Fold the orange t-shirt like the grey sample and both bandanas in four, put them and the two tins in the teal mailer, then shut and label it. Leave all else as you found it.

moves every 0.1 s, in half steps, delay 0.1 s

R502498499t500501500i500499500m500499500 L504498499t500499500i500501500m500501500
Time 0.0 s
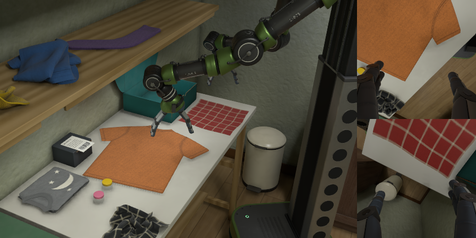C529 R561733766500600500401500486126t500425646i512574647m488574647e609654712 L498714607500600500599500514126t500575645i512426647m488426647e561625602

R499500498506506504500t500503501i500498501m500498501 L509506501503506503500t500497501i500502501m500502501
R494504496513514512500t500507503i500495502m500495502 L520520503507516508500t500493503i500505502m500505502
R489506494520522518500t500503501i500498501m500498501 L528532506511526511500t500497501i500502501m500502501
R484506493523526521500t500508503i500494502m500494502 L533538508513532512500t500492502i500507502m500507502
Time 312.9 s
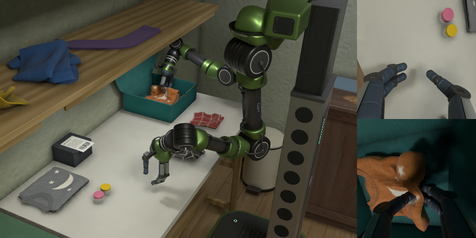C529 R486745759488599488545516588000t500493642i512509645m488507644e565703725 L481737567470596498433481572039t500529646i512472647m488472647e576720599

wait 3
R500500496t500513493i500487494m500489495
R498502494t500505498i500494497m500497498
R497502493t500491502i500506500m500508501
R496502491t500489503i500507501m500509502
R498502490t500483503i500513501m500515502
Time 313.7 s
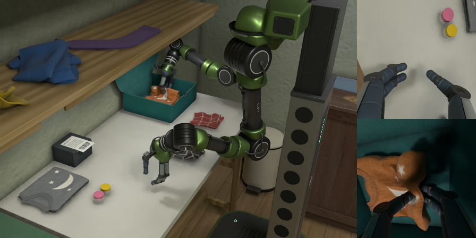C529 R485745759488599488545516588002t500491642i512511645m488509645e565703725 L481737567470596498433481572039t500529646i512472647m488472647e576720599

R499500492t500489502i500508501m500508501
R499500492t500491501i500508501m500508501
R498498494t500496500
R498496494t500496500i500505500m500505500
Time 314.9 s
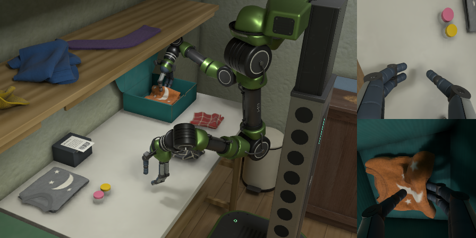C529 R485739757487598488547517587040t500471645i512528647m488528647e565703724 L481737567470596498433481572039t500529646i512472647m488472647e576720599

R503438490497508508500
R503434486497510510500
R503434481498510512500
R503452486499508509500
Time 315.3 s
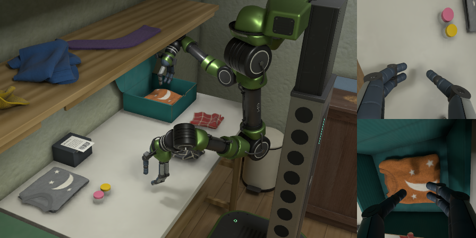C529 R485729756483598487550520584040t500471645i512528647m488528647e565704724 L481737567470596498433481572039t500529646i512472647m488472647e576720599

R503472490
hold
hold
hold
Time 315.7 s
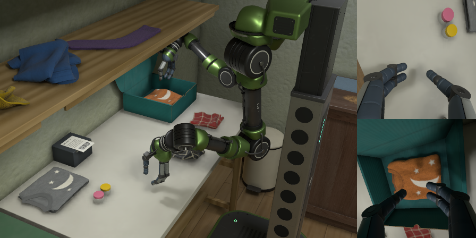C529 R485723754479597487552522583040t500471645i512528647m488528647e566705723 L481737567470596498433481572039t500529646i512472647m488472647e576720599

R522492496502506506500 L514494529499514498500t500501500i500499500m500499500
R541486490506512509500 L524490559500528494500t500502500i500498500m500498500
R561484486509518512500 L532486582499540492500i500498500m500498500
R569484485510520513500 L537486588498544490500t500502500i500498500m500498500
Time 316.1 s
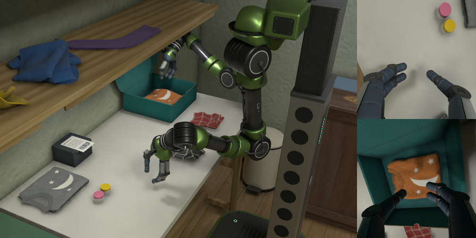C529 R487722754477597489554522581040t500471645i512528647m488528647e569707722 L482737571472596499437482576041t500530646i512472647m488472647e577720599

R573488488509522512500 L538490590498544490500
R575492489508522510500 L536494591499542492500t500502500i500498500m500498500
R578496491507524506500 L536496591497542493500
R581500492507526506500 L538498590497542493500i500498500m500498500
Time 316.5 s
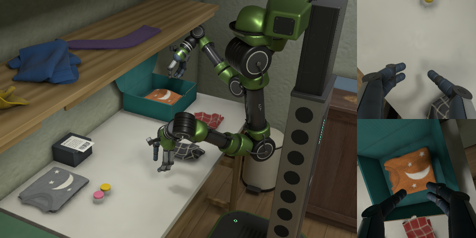C529 R498720752469595497562522576040t500471645i512528647m488528647e580714715 L488735586477597504457486589045t500532646i512470647m488470647e581720597

R582500491507526506500 L540500590497542493500
R582502491507526506500 L540500590497542493500t500501500
R583502493507526506500 L538500590497542493500i500499500m500499500
R583504493507526506500 L538502590495542493500t500502500i500498500m500498500
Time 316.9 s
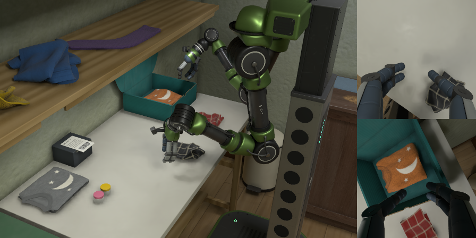C529 R512720751466594506571522567040t500471645i512528647m488528647e591719706 L494735602483598506479490597047t500533646i512468647m488468647e584719592

R583502493507526506500 L538502590495542493500
R583502493507526506500 L539502592497542493500t500502500
R583502493507526506500 L538500590497540493500
R579502492507524506500 L537500587497538493500
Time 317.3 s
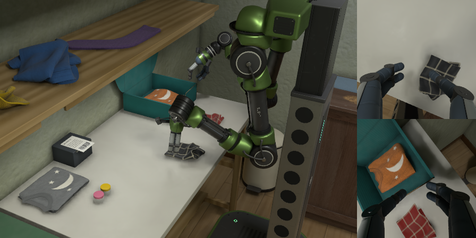C529 R525721751464592514580523556040t500471645i512528647m488528647e602722696 L500735617488599507503494600051t500534646i512467647m488467647e582720585

R558502494506518504500 L526500561498528494500
L515500533
L506500510502506499500
hold
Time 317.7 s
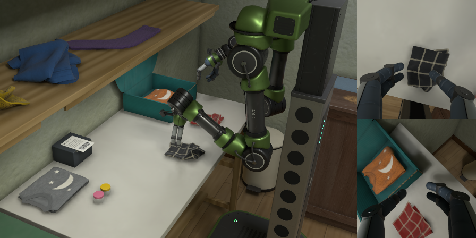C529 R535721750463590521585523548040t500471645i512528647m488528647e609722686 L504736628493600506520495598051t500535646i512467647m488467647e577721582

hold
hold
hold
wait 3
R522506511498506501500 L502516495497502497500t500497500i500502500m500502500
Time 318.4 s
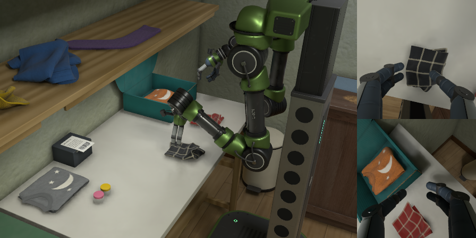C529 R536721750463590522585523547040t500471645i512528647m488528647e609722686 L504736629493599507520494598051t500535646i512467647m488467647e577721582

R544512524496512500500 L503532490494506496500t500493499i500505499m500505499
R561518534496518500500 L504544488493508492500t500497499i500503499m500503499
R565518539496520500500 L504548488493508492500t500491498i500508499m500508499
R565518539496520501500 L504550490493508492500t500498500i500501500m500501500
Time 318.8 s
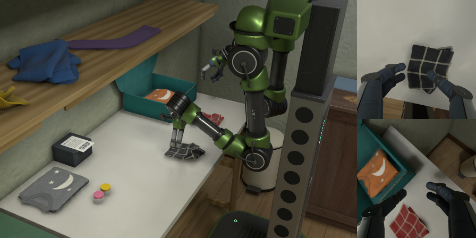C529 R542723754465591522588524541040t500471645i512528647m488528647e610722684 L505741628496600504523497597043t500530645i512470646m488470646e577720582

R562518538496518501500 L504550490491508493500t500493499i500505500m500505500
R546514525 L504548494t500503501i500499501m500499501
L504544499
L504534500
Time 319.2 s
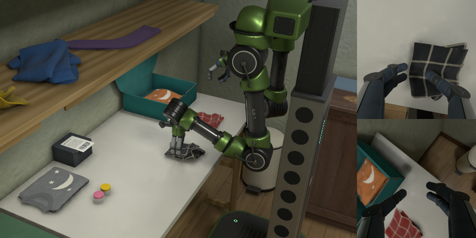C529 R551726760466591523591526533040t500471645i512528647m488528647e610722682 L505748626500600500527500596035t500526644i512474646m488474646e578720582

R503498501499502498500 L503524501
L502514499i500499500m500499500
L502510499
hold
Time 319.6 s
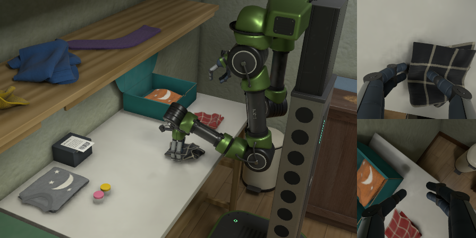C529 R552726761467591523592525531040t500471645i512528647m488528647e610722682 L506753626500600500527500596041t500530645i512472647m488472647e579720581

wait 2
L500500500i500501500m500501500
L501500502t500496499i500504499m500504499
L501500504t500497500i500504500m500504500
L502500506t500496499i500503499m500504499
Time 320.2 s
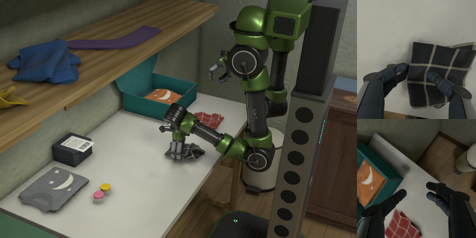C529 R552726761467592523592525531040t500471645i512528647m488528647e610722682 L506754627500600500527500596039t500529645i512473647m488473647e579720581

L504500505t500488497i500509498m500509498
L504500505t500480493i500516495m500516495
L504500505t500479492i500517495m500517495
L502498506t500485494i500514496m500514496
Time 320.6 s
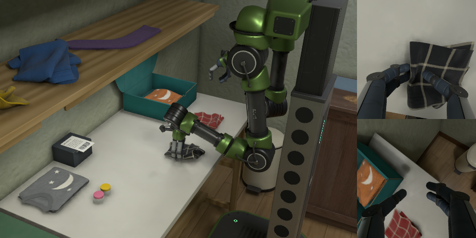C529 R552726761467592523592525531040t500471645i512528647m488528647e610722682 L506754628500600500527500596017t500517642i512482644m488482644e579720581

L502498506t500491498i500510498m500510498
L502498506
L502498506t500492498i500508498m500508498
L502500506t500491497i500510497m500509497
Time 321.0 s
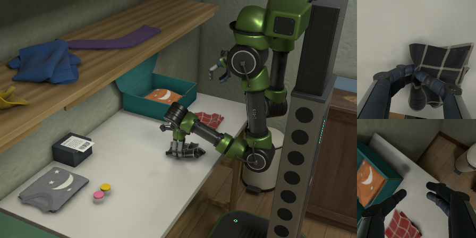C529 R552726761467592523592525531040t500471645i512528647m488528647e610722682 L506754629500600500527500596000t500507640i512491643m488491643e579720581

L502500506
L504500505t500490496i500511496m500511496
L504498505t500488495i500512495
Lm500512495
